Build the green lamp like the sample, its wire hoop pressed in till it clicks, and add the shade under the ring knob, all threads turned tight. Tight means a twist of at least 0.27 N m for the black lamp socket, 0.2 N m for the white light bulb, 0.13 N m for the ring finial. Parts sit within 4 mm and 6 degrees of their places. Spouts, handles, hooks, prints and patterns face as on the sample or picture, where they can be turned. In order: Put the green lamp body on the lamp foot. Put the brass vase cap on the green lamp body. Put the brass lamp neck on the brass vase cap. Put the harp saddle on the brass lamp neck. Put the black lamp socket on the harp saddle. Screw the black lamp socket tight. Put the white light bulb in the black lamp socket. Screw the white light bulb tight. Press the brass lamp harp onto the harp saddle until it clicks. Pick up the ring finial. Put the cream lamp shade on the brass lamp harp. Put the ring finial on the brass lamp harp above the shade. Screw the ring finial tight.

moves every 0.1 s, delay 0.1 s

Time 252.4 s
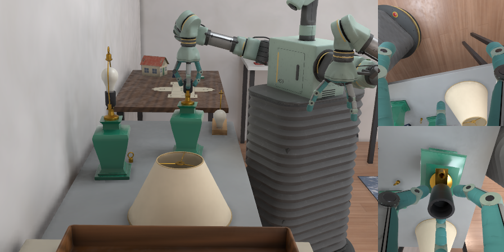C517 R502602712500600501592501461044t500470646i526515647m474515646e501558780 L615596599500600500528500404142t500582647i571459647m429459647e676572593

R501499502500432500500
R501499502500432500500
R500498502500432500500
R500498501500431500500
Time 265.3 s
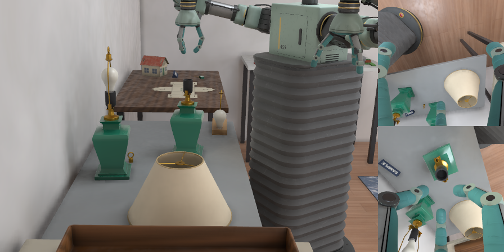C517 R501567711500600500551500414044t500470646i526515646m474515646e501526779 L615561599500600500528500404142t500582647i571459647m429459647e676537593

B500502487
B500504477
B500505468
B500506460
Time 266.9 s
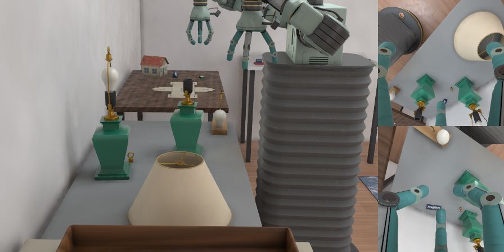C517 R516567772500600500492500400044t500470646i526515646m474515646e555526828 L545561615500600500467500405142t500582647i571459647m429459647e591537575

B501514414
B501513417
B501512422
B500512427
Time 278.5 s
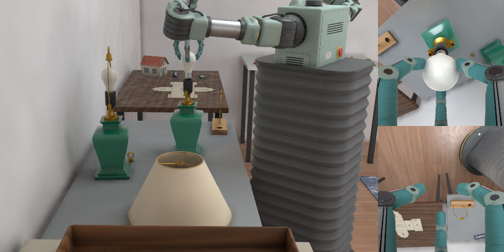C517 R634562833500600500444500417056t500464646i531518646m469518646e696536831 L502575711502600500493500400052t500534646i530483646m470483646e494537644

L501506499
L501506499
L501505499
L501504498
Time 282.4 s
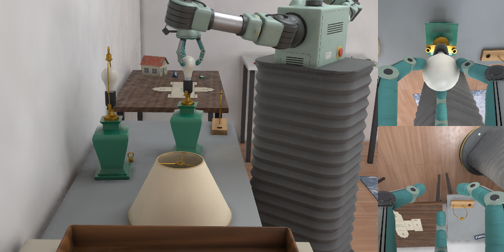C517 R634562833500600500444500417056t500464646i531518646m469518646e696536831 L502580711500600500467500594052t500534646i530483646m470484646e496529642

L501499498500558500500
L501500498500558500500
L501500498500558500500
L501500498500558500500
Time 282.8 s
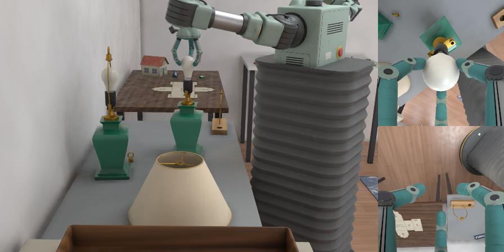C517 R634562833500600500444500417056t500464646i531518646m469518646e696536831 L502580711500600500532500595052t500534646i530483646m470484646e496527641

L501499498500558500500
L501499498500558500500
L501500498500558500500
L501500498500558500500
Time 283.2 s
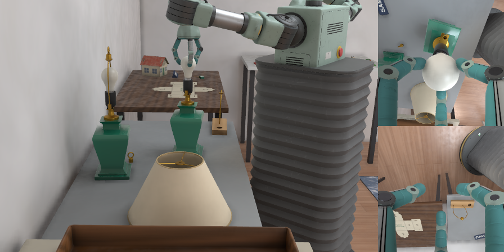C517 R634562833500600500444500417056t500464646i531518646m469518646e696536831 L502580711500600500583500556052t500534646i530483646m470483646e497525641

L501500498500558500500
L500500498500558500500
L500500498500558500500
L500500498500558500500
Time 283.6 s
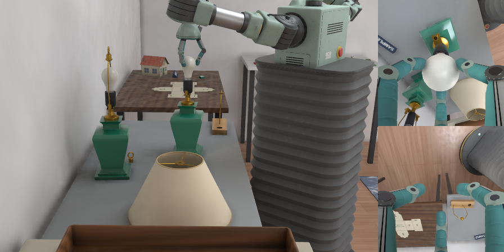C517 R634562833500600500444500417056t500464646i531518646m469518646e696536831 L502580711500600500600500493052t500534646i530483646m470483646e497523641

L500500498500553500500i477516490
L500500498500537500500
hold
hold
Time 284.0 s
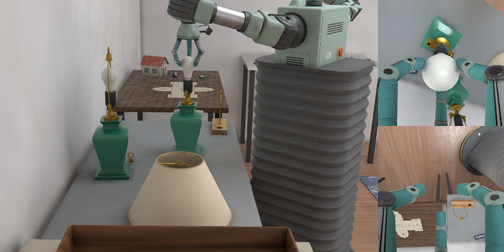C517 R634562833500600500444500417056t500464646i531518646m469518646e696536831 L502580711500600500579500438052t500534646i530483646m470483646e498522640

hold
hold
L501500498500499500500t500487496i485510494m516510494
L501500498500498500500t500497499i496503499m504502499
L501499499500497500500t500501500i501500500m499500500
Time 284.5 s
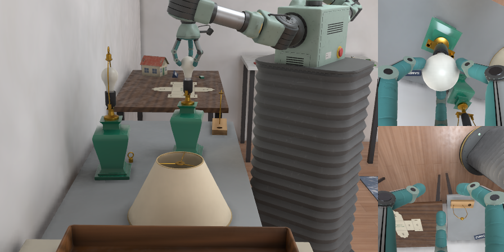C517 R634562833500600500444500417056t500464646i531518646m469518646e696536831 L502580711500600500575500434052t500534646i530483646m470483646e498522640

L501499499500492500500t500502500i502499500m498499500
L501499499500475500500t500503500i502499500m497499500
L501499499500455500500t500505500i504498500m496498500
L500499499500441500500t500505500i503497500m496498500
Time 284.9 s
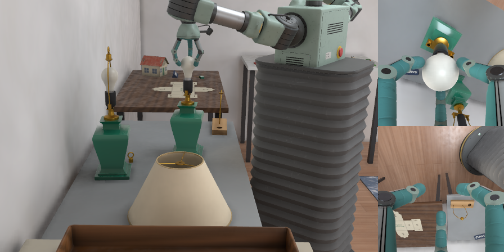C517 R634562833500600500444500417056t500464646i531518646m469518646e696536831 L502580711500600500581500441058t500536647i533482646m468481646e498522641

L500499499500435500500i502498500m497499500
L500499499500433500500
L501498499500432500500
L501499499500432501500
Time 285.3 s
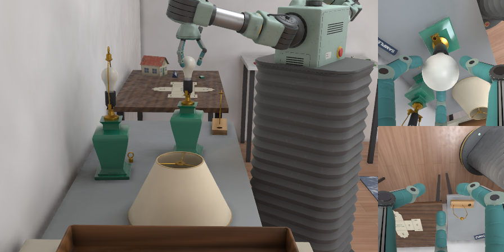C517 R634562833500600500444500417056t500464646i531518646m469518646e696536831 L502580711500600500600500507066t500541647i535480646m465480646e497524641

L500499499500433501500
L501499499500433500500
L500499499501433500500
L501499498501432500500
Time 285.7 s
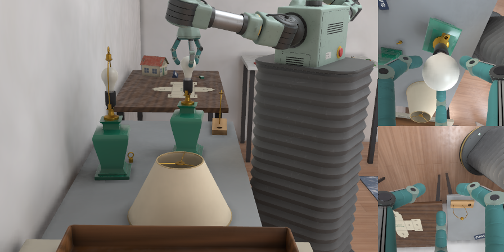C517 R634562833500600500444500417056t500464646i531518646m469518646e696536831 L502580711500600500567500574066t500541647i535480646m464480646e496527641

L501499498500432500500e498506502
L501499499500432500500
L501499499500433500500
L500499500500433500500
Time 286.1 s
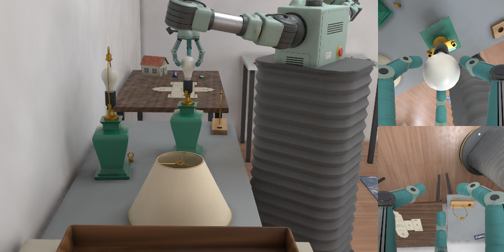C517 R634562833500600500444500417056t500464646i531518646m469518646e696536831 L502580711500600500496500600066t500541647i535480646m464480646e496529641

L500499499500433500500
L500499499500432500500
L501499499500432500500
L501499499500433500500
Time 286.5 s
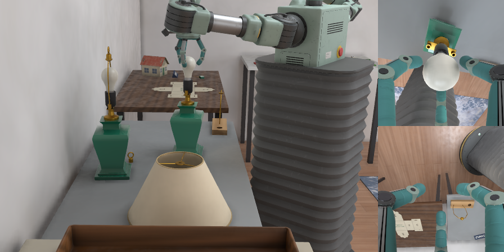C517 R634562833500600500444500417056t500464646i531518646m469518646e696536831 L502580711500600500428500570066t500541647i535480646m464480646e495532642

L501499499500433500500
L501499499500433500500
L501499499500432500500
L501499498500432500500
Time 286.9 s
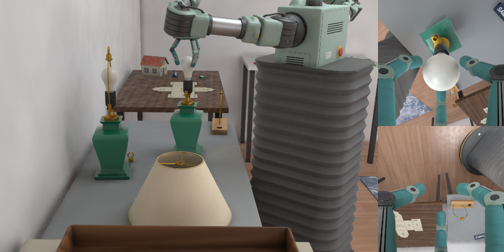C517 R634562833500600500444500417056t500464646i531518646m469518646e696536831 L502580711500600500400500500066t500541647i535480646m464480646e494536643

L500499498500433500500
L500499498500433500500
L500499499500433500500t500496500i497502500m504502500
L501499499500432500500t500495500i496502500
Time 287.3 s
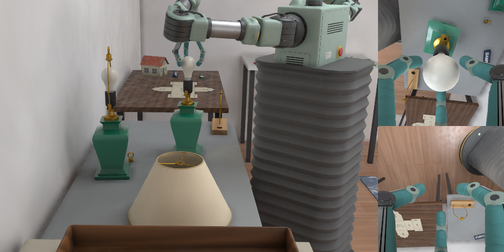C517 R634562833500600500444500417056t500464646i531518646m469518646e696536831 L502580711500600500428500431066t500541647i535480646m464480646e494539644

L501499499500436500500t500495500i496502500m504502500e498510504
L501499499500452500500t500495500i496502500m504502500
L501499499500471500500t500495500i496502500m504502500
L501500499500487500500t500499500i496502500m499500500
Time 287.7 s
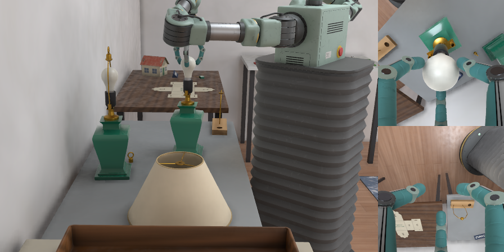C517 R634562833500600500444500417056t500464646i531518646m469518646e696536831 L502580711500600500491500400057t500536647i532482646m468482647e493542645

L501500499500497500500t500494498i493504498m507505498
L500500499500516500500t500488496i486508495m515510495
L500500499500536500500t500483494i480512492m522514491
L500500499500555500500
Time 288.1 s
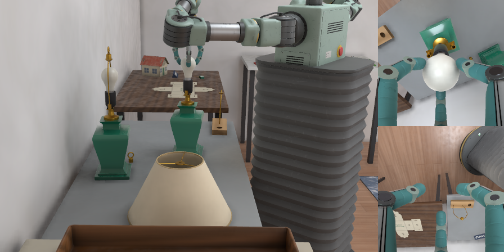C517 R634562833500600500444500417056t500464646i531518646m469518646e696536831 L502580711500600500499500400054t500534646i530482646m469482646e493543645

L500500499500563500500m521512492
L501500499500555500500
L501500499500542500500
L501500499500530500500
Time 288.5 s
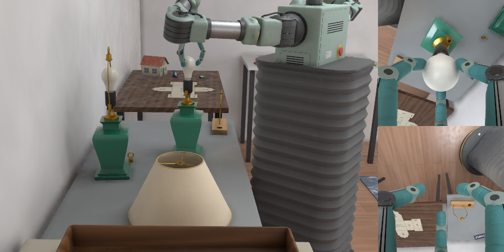C517 R634562833500600500444500417056t500464646i531518646m469518646e696536831 L502580711500600499440500420052t500534646i529483646m470483646e494539644

L501500499500525500500
L501500499500524500500
L501500499500527500500
L501500499500539500500
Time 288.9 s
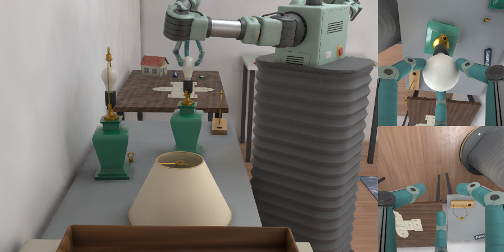C517 R634562833500600500444500417056t500464646i531518646m469518646e696536831 L502580711500600500418500443052t500534646i529483646m470483646e494538644

L501500499500554500500
L501500499500566500500
L501500499500571500500
L501500499500572500500
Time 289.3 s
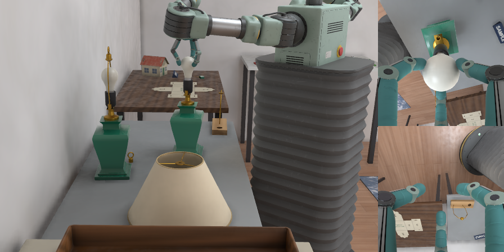C517 R634562833500600500444500417056t500464646i531518646m469518646e696536831 L502580711500600500400500493052t500534646i529483646m470483646e494535643

L501500499500572500500
L501500499500573500500
L501500498500573500500
L501500498500573500500
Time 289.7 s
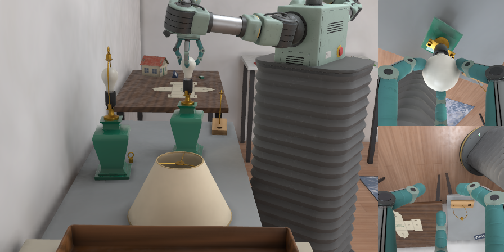C517 R634562833500600500444500417056t500464646i531518646m469518646e696536831 L502580711500600500427500568052t500534646i529483646m470483646e495532642

L501500498500572500500
L501500499500572500500
L501500499500573500500
L501500498500573500500
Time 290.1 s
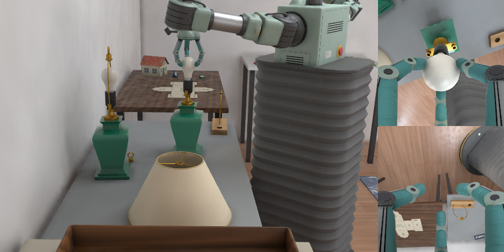C517 R634562833500600500444500417056t500464646i531518646m469518646e696536831 L502580711500600500500500600052t500534646i529483646m470483646e496529641

L501500498500573500500
L501500498500572500500
L501500498500572500500
L501500498500573500500
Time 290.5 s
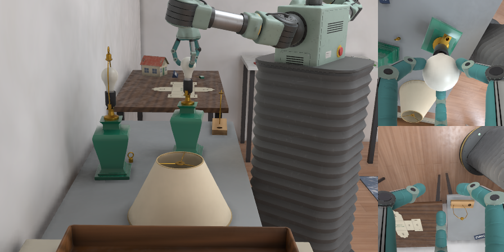C517 R634562833500600500444500417056t500464646i531518646m469518646e696536831 L502581711500600500574500568052t500534646i530483646m470483646e496527641

L501500498500573500500
L501500498500573500500
L501500498500572500500m519513492
L500500498500571500500e503490501
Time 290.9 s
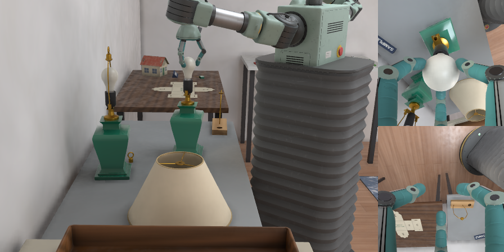C517 R634562833500600500444500417056t500464646i531518646m469518646e696536831 L502581711500600500600500492052t500534646i530483646m470482646e497524641

L500500498500566501500
L500500498500547500500
L500500498500526500500
hold
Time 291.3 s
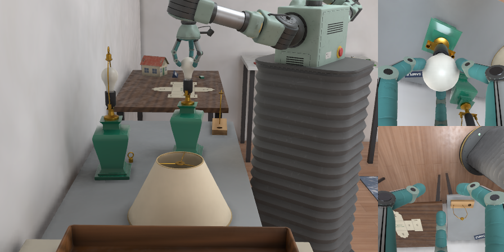C517 R634562833500600500444500417056t500464646i531518646m469518646e696536831 L502581711500600500568500426052t500534646i529483646m470483646e498522641

hold
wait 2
L501500498500499500500t500492498i490506497m510507497
L501500498500498500500t500499500i499500500m501500500
L500499498500496500500t500502500i501499500m499499500
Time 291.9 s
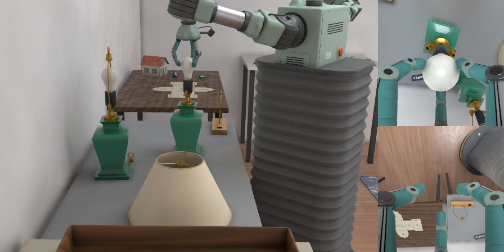C517 R634562833500600500444500417056t500464646i531518646m469518646e696536831 L502581711500600500562500421053t500534646i529483646m470483646e498521641

L500499498500491500500t500503500i502499500m498499500
L500499499500474500500t500504500i503499500m497499500
L500499499500455500500t500504500i503498500m497499500
L501499499500439500500
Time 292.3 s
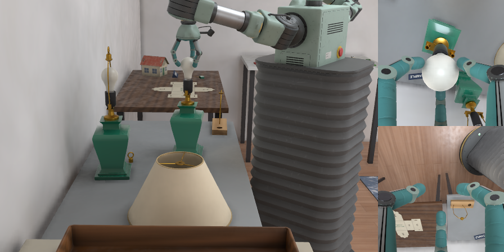C517 R634562833500600500444500417056t500464646i531518646m469518646e696536831 L502581711500600500569500428059t500537646i532481646m468481646e498522641

L501499499500433501500
L501499499500431501500t500501500m499500500
L500499499500431501500t500501500i501500500m499500500
L500499499501430500500
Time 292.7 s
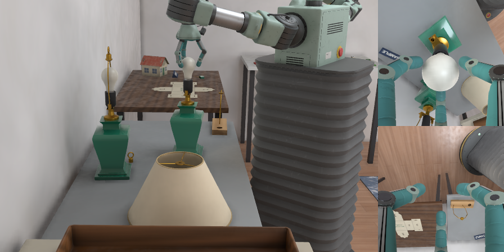C517 R634562833500600500444500417056t500464646i531518646m469518646e696536831 L502581711500600500600500490064t500540646i534480646m466480646e497524641

L500499499501430500500
L501499499501430500500
L501499499500431500500
L501499498500431500500
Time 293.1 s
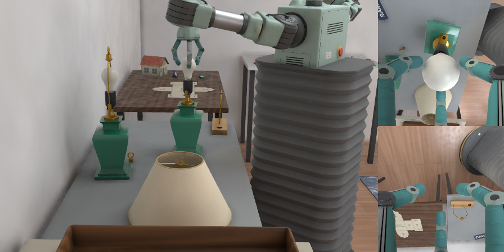C517 R634562833500600500444500417056t500464646i531518646m469518646e696536831 L502581711500600500577500564065t500540646i535480646m465480646e496527641

L501499499500431500500
L500499499500431500500e498506502
L500499499500431500500
L501499499500431500500
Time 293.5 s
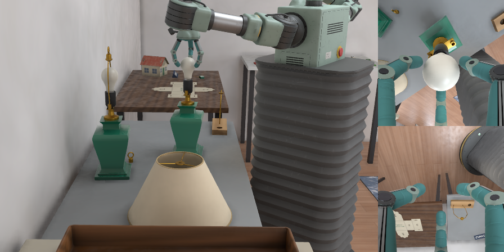C517 R634562833500600500444500417056t500464646i531518646m469518646e696536831 L502581711500600500509500600065t500540646i535480646m465480646e496529641

L501499499500430500500
L501499499500430500500
L501499499500431500500
L500499499500431500500
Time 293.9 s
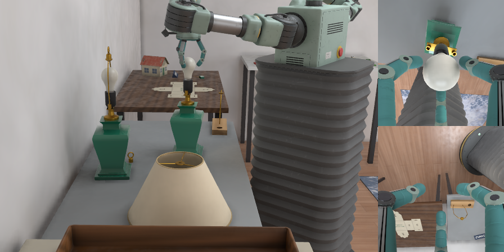C517 R634562833500600500444500417056t500464646i531518646m469518646e696536831 L502581711500600500435500576065t500540646i535480646m465480646e495532642

L500499499500431500500
L501499498500430500500
L501499499500431500500
L501499499500431500500
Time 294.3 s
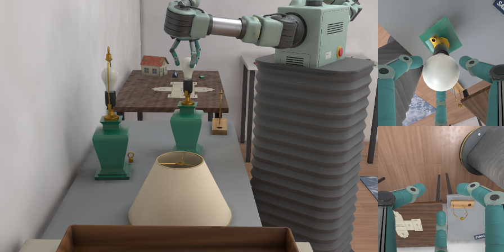C517 R634562833500600500444500417056t500464646i531518646m469518646e696536831 L502581711500600500400500508065t500540646i535480646m465480646e494535643

L501499499500431500500t500496500i497502500m503502500
L500499499500430500500i496502500m504502500
L501499499500434500500t500496500m504502500
L500499499500451500500t500496500i496502500m504502500
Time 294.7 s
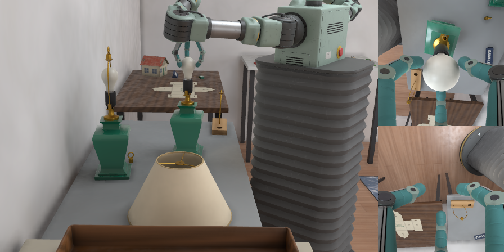C517 R634562833500600500444500417056t500464646i531518646m469518646e696536831 L502581711500600500424500435060t500538646i533481646m467481646e494539643

L501499498500470500500t500496500i496502500m504502500
L501499498500487500500t500501500i496502500m499500500
L501499498500495500500t500495499i493504498m506505498
Lt500488497i485508495m515509495
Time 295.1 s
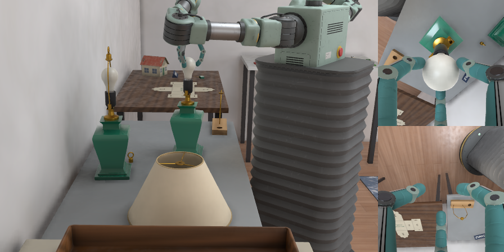C517 R634562833500600500444500417056t500464646i531518646m469518646e696536831 L502581711500600500460500408056t500536647i531482647m469481647e493541644

Lt500482495i480512492m522513492
Lm521513492
Lt500484495
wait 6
L500500499500518500500
L500500499500536500500
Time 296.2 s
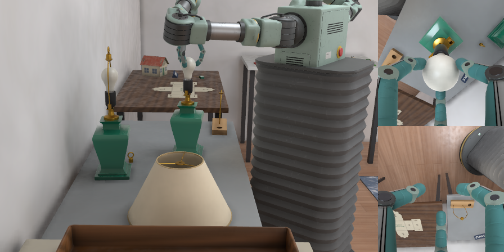C517 R634562833500600500444500417056t500464646i531518646m469518646e696536831 L502581711500600500461500408053t500534646i529483646m470482646e493541644

L500501498500555500500
L501501498500565500500
L501501498500570500500
L501501499500572500500
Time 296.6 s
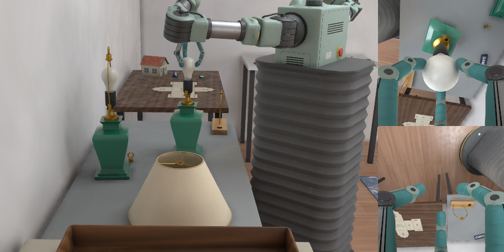C517 R634562833500600500444500417056t500464646i531518646m469518646e696536831 L502581711500600500422500438053t500534646i529483646m470482646e494539643

L501501499500573500500
L501501498500573500500
L501501498500573500500
L501501498500572500500
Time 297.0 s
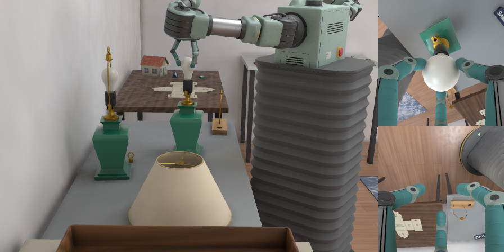C517 R634562833500600500444500417056t500464646i531518646m469518646e696536831 L502581711500600500401500515052t500534646i529483646m470483646e494535643

L501501498500572500500
L501501498500573500500
L501501498499573500500
L501501498499573500500
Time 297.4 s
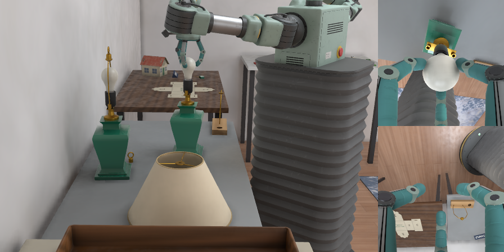C517 R634562833500600500444500417056t500464646i531518646m469518646e696536831 L502581711500600500444500583052t500534646i529483646m470483646e495532641

L501501498499573500500e502488500
L501501498500573500500
L501501498500572500500
L501501498500572500500
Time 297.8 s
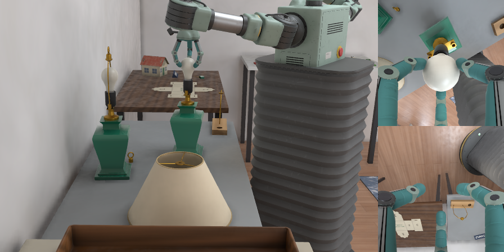C517 R634562833500600500444500417056t500464646i531518646m469518646e696536831 L502581711500600500523500597052t500534646i529483646m470483646e496528641

L501501498499572500500
L501501498499571500500
L501501498500559500500
L501501497500545500500
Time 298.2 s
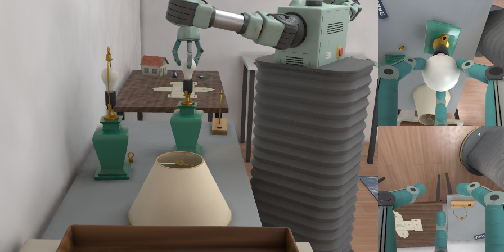C517 R634562833500600500444500417056t500464646i531518646m469518646e696536831 L502581711500600500587500550052t500534646i529483646m470483646e497526641

L501501497500534500500
L500501498500529500500
L500501498500528500500
L500501498500527500500
